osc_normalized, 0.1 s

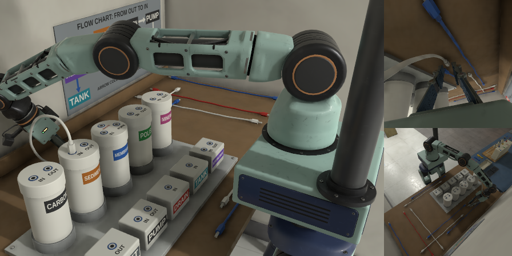R 643 38 31, -18 -51 -84, 95 -32 -1, 25. Base. Camera -104 682 626, 43 -77 -48, -87 -49 1

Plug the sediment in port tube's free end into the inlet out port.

[-0.004, 0.005, -0.008, 0.056, -0.015, 0.041, 0.67, 0.000, 0.000, 0.000]
